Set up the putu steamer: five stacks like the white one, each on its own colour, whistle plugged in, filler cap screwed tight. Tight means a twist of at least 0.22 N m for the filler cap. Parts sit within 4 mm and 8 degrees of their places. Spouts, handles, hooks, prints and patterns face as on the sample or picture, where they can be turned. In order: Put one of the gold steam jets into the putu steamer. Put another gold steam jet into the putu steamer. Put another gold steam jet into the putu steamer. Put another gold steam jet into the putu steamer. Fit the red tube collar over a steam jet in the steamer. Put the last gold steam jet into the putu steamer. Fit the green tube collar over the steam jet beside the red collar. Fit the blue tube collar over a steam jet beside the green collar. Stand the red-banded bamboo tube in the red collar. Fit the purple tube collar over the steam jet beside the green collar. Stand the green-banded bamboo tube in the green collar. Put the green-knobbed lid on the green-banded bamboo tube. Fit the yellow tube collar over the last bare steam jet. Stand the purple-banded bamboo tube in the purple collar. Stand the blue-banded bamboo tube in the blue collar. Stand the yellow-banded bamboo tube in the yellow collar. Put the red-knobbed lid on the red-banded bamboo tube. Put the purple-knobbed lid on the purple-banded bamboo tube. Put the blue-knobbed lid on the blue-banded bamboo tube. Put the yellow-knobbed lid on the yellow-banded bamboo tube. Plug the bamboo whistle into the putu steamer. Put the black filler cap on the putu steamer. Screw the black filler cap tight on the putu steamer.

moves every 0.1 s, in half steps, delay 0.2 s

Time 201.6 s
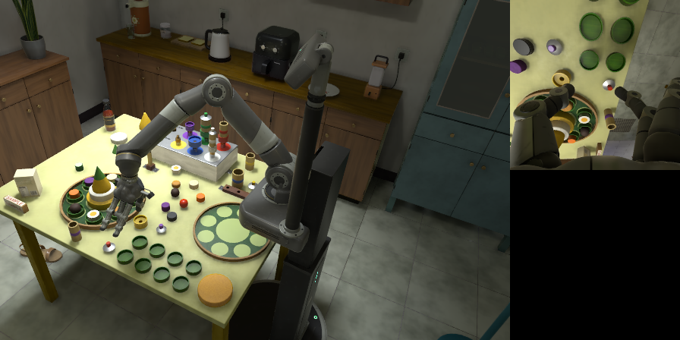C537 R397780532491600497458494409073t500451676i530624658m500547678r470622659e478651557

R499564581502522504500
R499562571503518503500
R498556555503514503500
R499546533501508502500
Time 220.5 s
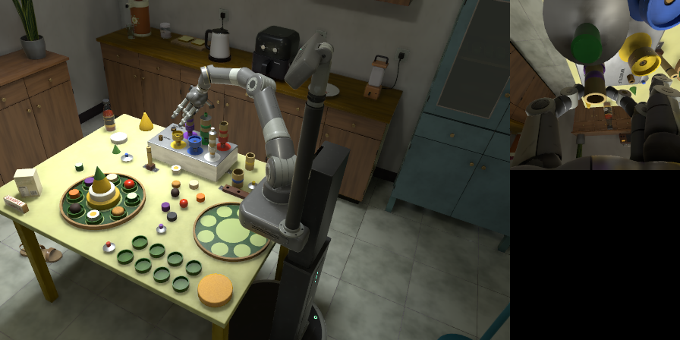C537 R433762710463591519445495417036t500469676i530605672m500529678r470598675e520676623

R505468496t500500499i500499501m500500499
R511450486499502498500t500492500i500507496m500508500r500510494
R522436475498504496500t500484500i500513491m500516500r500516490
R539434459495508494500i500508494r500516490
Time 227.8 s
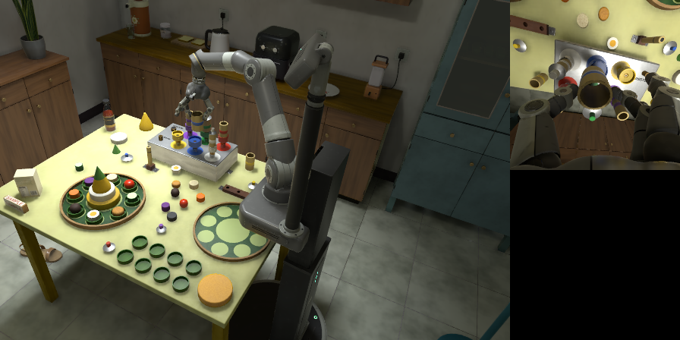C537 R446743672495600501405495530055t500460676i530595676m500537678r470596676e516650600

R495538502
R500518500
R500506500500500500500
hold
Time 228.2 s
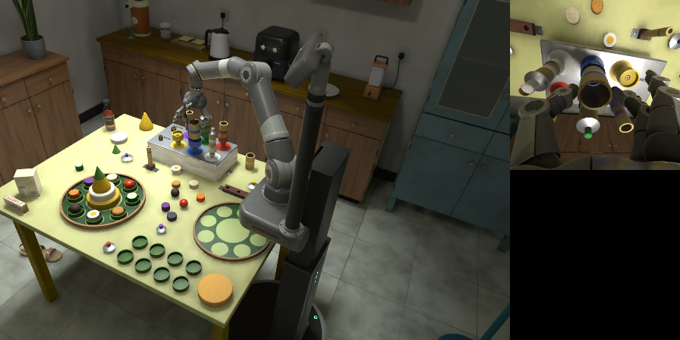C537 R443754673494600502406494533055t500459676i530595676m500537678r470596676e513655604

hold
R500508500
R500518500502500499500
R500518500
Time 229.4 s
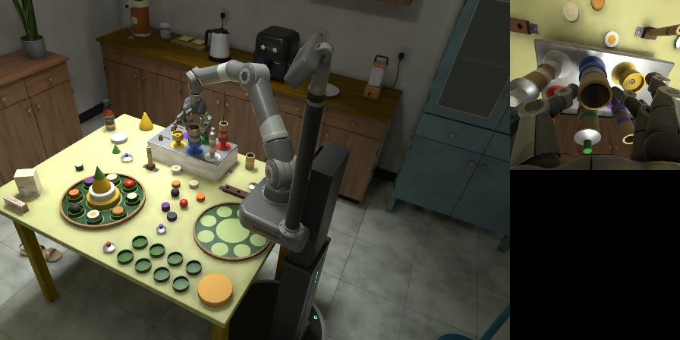C537 R443761673495600503406494534054t500460676i530595676m500537678r470596676e511657606

R500502500t500507499m500490498
R500500500t500502500m500496500
Rt500499500m500501500
R500496500t500498500m500502500
R503484501t500497500m500503500
R505468502500502500500t500496500m500504500
R518446501500506500500t500493500i500514492m500507500r500514492
R533432501502512499500t500499500i500517491m500501500r500517490
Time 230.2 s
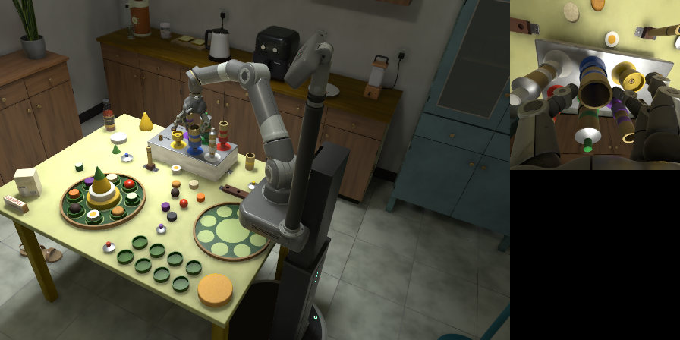C537 R443760674495600503406494534059t500458676i530595676m500540678r470596676e512656605

R553432501502522499500i500517490r500516490
R569438502502528499500i500515489r500515489e540460471
R580454504501532497500i500512491r500512491
R588470505501536497500i500509492m500499500r500510493
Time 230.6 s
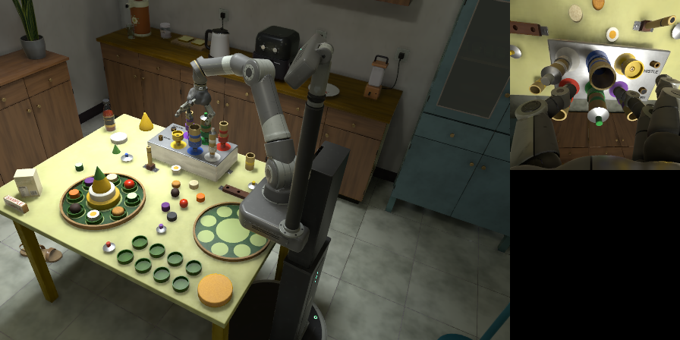C537 R450747674495600505410494543066t500454676i530611668m500544678r470611668e516649600

R589486504501538497500i500505496
R592500505501538497500i500503498r500502498
R590514506503536497500
R590526506503536497500r500503497
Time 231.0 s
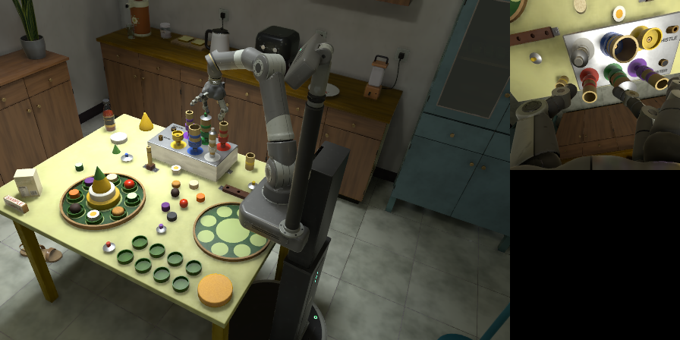C537 R469739675498600507425494565064t500455676i530623658m500543678r470624658e525641593

R589540504501536497500i500501499
R588552505501536497500
R581564505500534496500
R577574505500530496500
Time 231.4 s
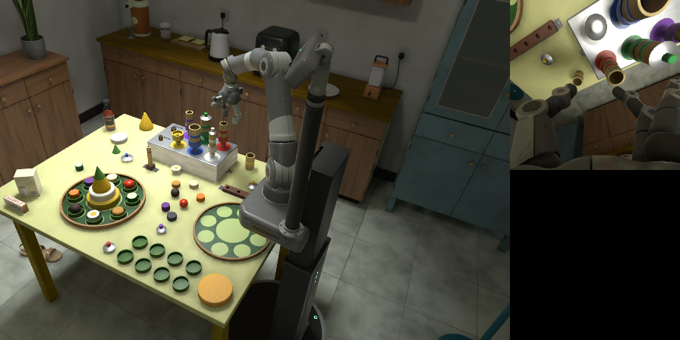C537 R490745676502600509446494584064t500455676i530623659m500542678r470622660e530638589

R567582503501526497500
R558588503501522497500
R547594503501520497500e503528540
R538596503501516497500e502532543
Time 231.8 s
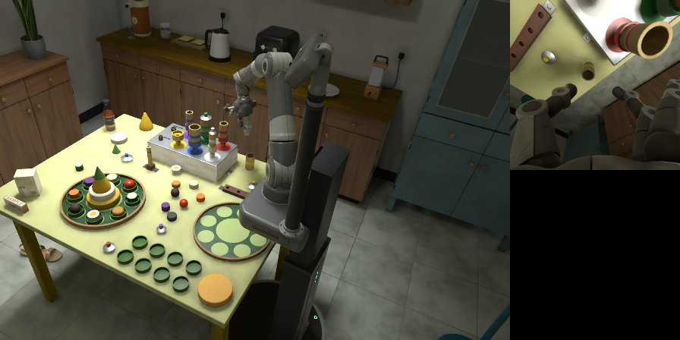C537 R507761677506599508468494594064t500455676i530623659m500542678r470622659e532640593

R527590501502510499500
R515580500502506499500
R506558499
R503538501
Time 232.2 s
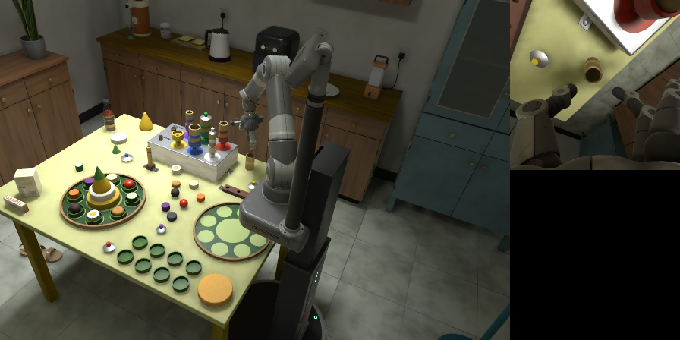C537 R516782678509599507480495598064t500455676i530623659m500542678r470622659e532647603

R502518499
hold
hold
R500498500
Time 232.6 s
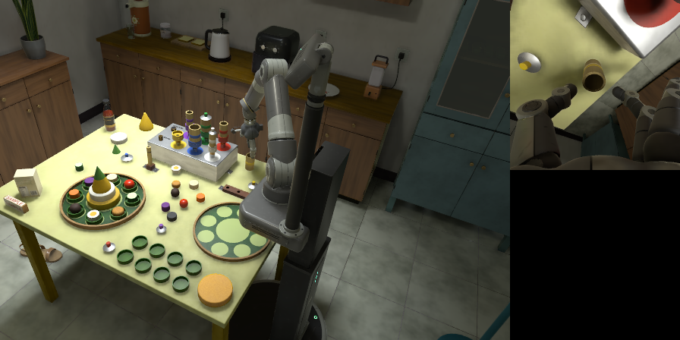C537 R517792678509599507481495598064t500455676i530623659m500542678r470622659e530652607

R500500500
R500506500500502500500
R500516500
R498526501
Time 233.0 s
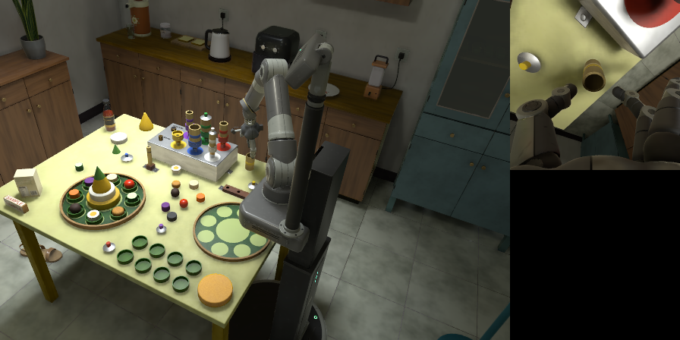C537 R517792678509599508481494598064t500455676i530623659m500542678r470622659e530652607

R497532499r500502498
R499532498t500503500i500501499m500495499r500501499
R500530500i500502498m500496500r500502498
R500524500t500505500m500495500r500503497
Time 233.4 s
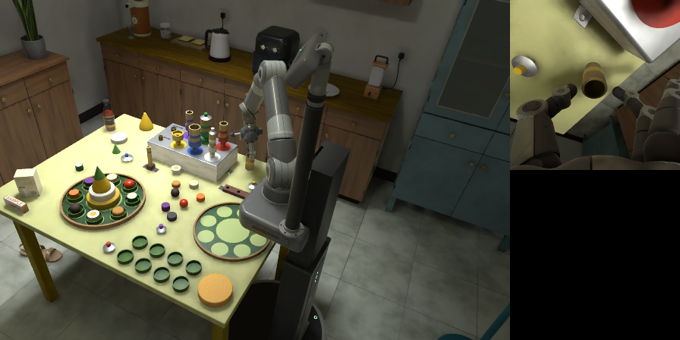C537 R517798678509599507481494598064t500455676i530623659m500542678r470622659e529654610

R500516500t500505500i500502498m500496500
Rt500505500m500495500
Rt500505500m500495500
Rt500505500m500495500
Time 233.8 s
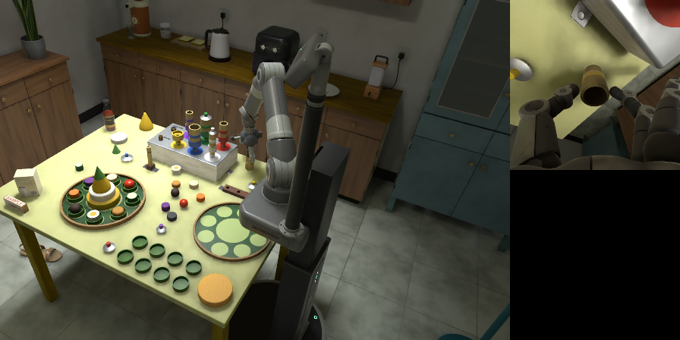C537 R517803678509599507482494598053t500460676i530622659m500537678r470621661e528657612

Rt500505500m500495500
Rt500502499m500497499
Rt500505499i500500499m500492498r500501499
Rt500508498i500496503m500487496r500497503
R500488500i500493506m500487497r500493505
R500470500t500509498i500494505m500487497r500492506
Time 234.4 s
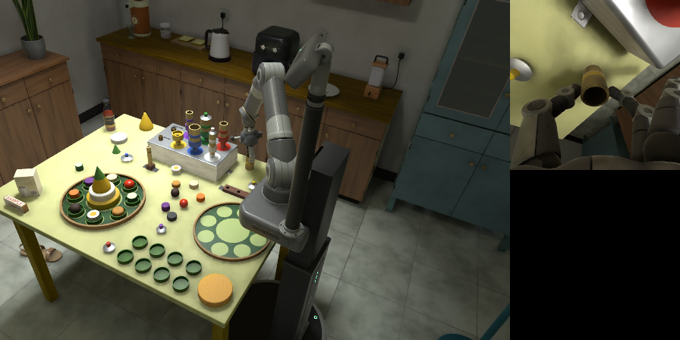C537 R517802678509599508481494598046t500464676i530621660m500533678r470620661e528657612

R499448498i500495503r500492506
R497430499i500495503r500492505
R496414500500498500500r500494504
R494404501500496500500
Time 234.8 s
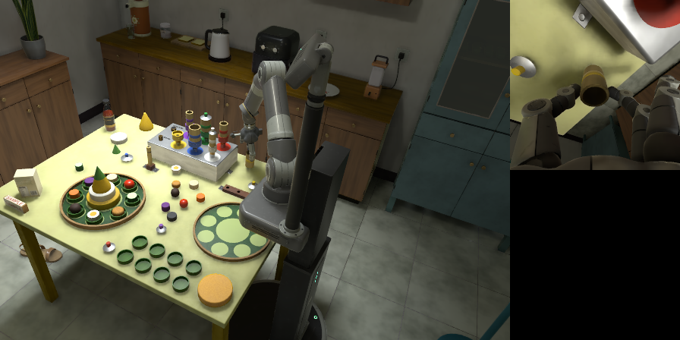C537 R517796678509599508481494598045t500464676i530611668m500532678r470612667e529654609

R489400500500494500500i500504497r500496502
R483400501500492500500e514464457
R474402501497490499500e512470462
R469404503497488499500r500496502
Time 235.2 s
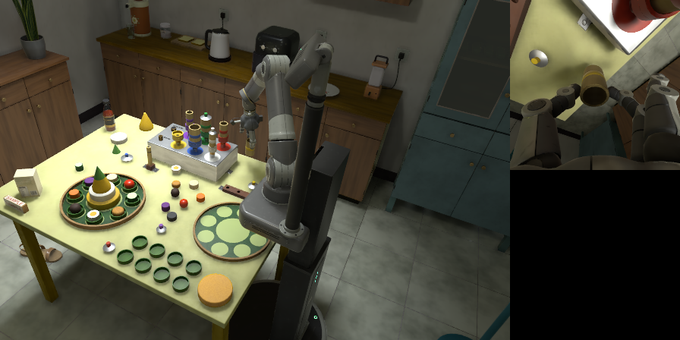C537 R515776678509599509478493597045t500464676i530603674m500532678r470605672e531644599

R458408503500484500500
R450410505500480500500r500496502
R443416504499476498500
R434424505499472498500i500506496r500497501
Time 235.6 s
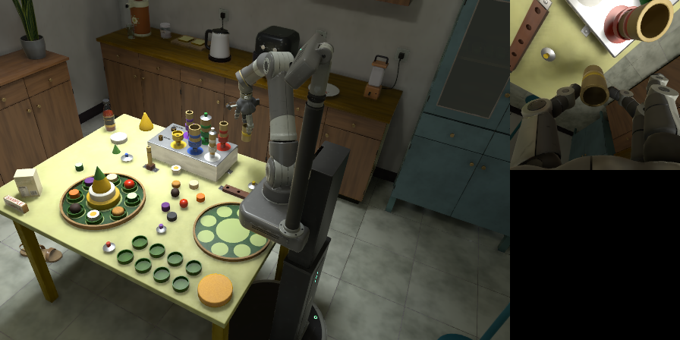C537 R508754678508599510469493595045t500464676i530602674m500532678r470600674e533638590

R424432507500470500500
R420440507500468500500r500497501
R417452506500466500500
R415462505500464500500
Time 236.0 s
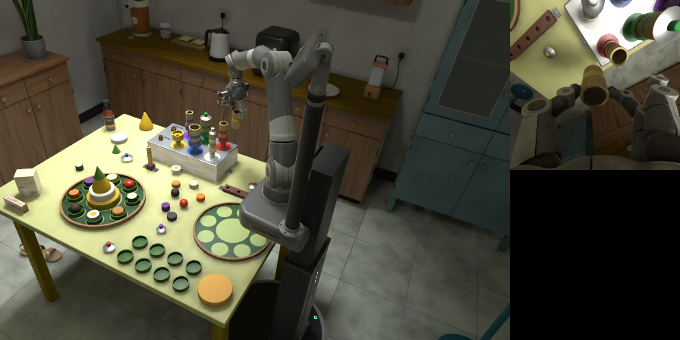C537 R496738679507599511452494588045t500464676i530602674m500532678r470597675e530637587

R415472505498464501500
R416480507500466500500
R417488506500466500500
R415494505500464500500
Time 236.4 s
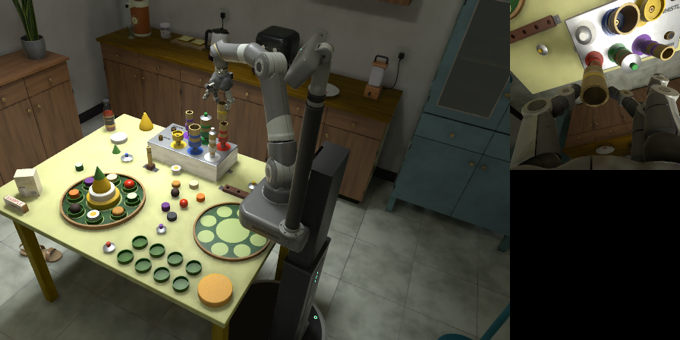C537 R474727681503599512428494569045t500464676i530603673m500532678r470595676e524640591

R416502507501464502500
R416510507501466502500
R415518505500466500500e464544531
R416526507502464499500
